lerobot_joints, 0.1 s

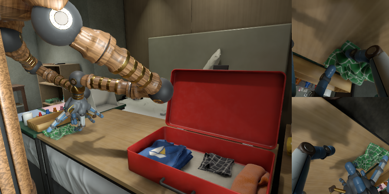R joints 19 58 -108 133 43 -84 36, 317 157 126, 6 33 -94, 17 93 34, 40, tips 0 -30 179, 146 0 157, 0 30 179, -146 0 158. L joints 63 74 -130 125 46 -100 155, 419 394 34, -4 51 -86, -20 -85 -49, 40, tips 0 30 179, 140 0 163, 0 -30 178, -146 0 157. Torso joints 397. Base. Camera -184 -768 502, 75 63 -23, 64 -77 -4
{"right_j1.pos": 18.6, "right_j2.pos": 57.8, "right_j3.pos": -107.7, "right_j4.pos": 132.7, "right_j5.pos": 42.9, "right_j6.pos": -84.1, "right_j7.pos": 36.2, "right_grip.pos": 21, "right_thumb_x.pos": 0.0, "right_thumb_y.pos": -29.9, "right_thumb_z.pos": 179.0, "right_index_x.pos": 146.2, "right_index_y.pos": -0.1, "right_index_z.pos": 157.1, "right_middle_x.pos": -0.2, "right_middle_y.pos": 29.7, "right_middle_z.pos": 178.8, "right_ring_x.pos": -146.1, "right_ring_y.pos": 0.0, "right_ring_z.pos": 157.5, "left_j1.pos": 63.2, "left_j2.pos": 74.4, "left_j3.pos": -130.2, "left_j4.pos": 125.3, "left_j5.pos": 46.5, "left_j6.pos": -99.7, "left_j7.pos": 155.0, "left_grip.pos": 20, "left_thumb_x.pos": 0.0, "left_thumb_y.pos": 29.7, "left_thumb_z.pos": 179.1, "left_index_x.pos": 140.0, "left_index_y.pos": -0.1, "left_index_z.pos": 162.8, "left_middle_x.pos": 0.0, "left_middle_y.pos": -29.5, "left_middle_z.pos": 178.4, "left_ring_x.pos": -146.1, "left_ring_y.pos": 0.0, "left_ring_z.pos": 157.3, "t1.pos": 397.1, "forward.pos": 0.0, "left.pos": 0.0, "turn_left.pos": 0.0}

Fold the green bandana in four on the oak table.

{"right_j1.pos": 18.6, "right_j2.pos": 57.8, "right_j3.pos": -107.7, "right_j4.pos": 132.7, "right_j5.pos": 42.9, "right_j6.pos": -84.1, "right_j7.pos": 36.2, "right_grip.pos": 20, "right_thumb_x.pos": 0.0, "right_thumb_y.pos": -29.3, "right_thumb_z.pos": 178.9, "right_index_x.pos": 146.1, "right_index_y.pos": -0.1, "right_index_z.pos": 157.2, "right_middle_x.pos": -0.2, "right_middle_y.pos": 29.9, "right_middle_z.pos": 178.8, "right_ring_x.pos": -145.8, "right_ring_y.pos": 0.0, "right_ring_z.pos": 157.5, "left_j1.pos": 63.3, "left_j2.pos": 74.3, "left_j3.pos": -130.4, "left_j4.pos": 125.2, "left_j5.pos": 46.2, "left_j6.pos": -99.5, "left_j7.pos": 155.0, "left_grip.pos": 21, "left_thumb_x.pos": 0.0, "left_thumb_y.pos": 29.3, "left_thumb_z.pos": 178.9, "left_index_x.pos": 145.6, "left_index_y.pos": -0.1, "left_index_z.pos": 157.2, "left_middle_x.pos": 0.0, "left_middle_y.pos": -29.9, "left_middle_z.pos": 178.6, "left_ring_x.pos": -145.9, "left_ring_y.pos": 0.0, "left_ring_z.pos": 157.9, "t1.pos": 397.1, "forward.pos": 0.0, "left.pos": 0.0, "turn_left.pos": 0.0}
